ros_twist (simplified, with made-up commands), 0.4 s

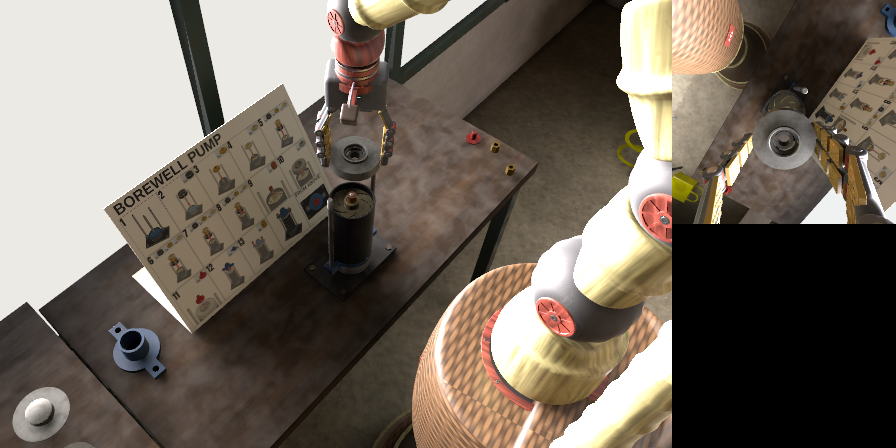R 441 -128 308, 0 -1 -100, 89 46 0, 85. Base. Camera 82 470 1060, 33 -49 -81, -84 -55 -1

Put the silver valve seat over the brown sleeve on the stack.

twist: {linear: {x: -0.011, y: 0.033, z: -0.105}, angular: {x: 0.01, y: -0.02, z: -0.02}}
gripper: {position: 0.075}
cmd_vel: {linear: {x: 0.000, y: 0.000}, angular: {z: 0.000}}
